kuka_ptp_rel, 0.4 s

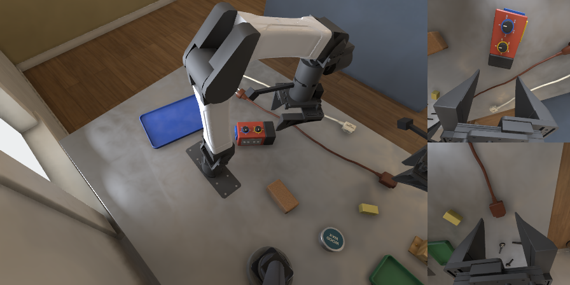R joints 28 39 65 74 88 110, 443 -40 69, 1 5 -100, 99 14 2, 64. L joints 10 -5 112 73 88 -25, 270 274 109, 0 -4 -100, 58 82 -3, 75. Camera -119 55 631, 32 42 -85, 80 -60 0

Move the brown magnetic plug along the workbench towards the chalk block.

R: PTP_REL {A1 0.24, A2 1.42, A3 -0.76, A4 0.07, A5 0.31, A6 -1.73}
L: PTP_REL {A1 -0.22, A2 0.01, A3 2.19, A4 -2.03, A5 0.06, A6 -0.30}
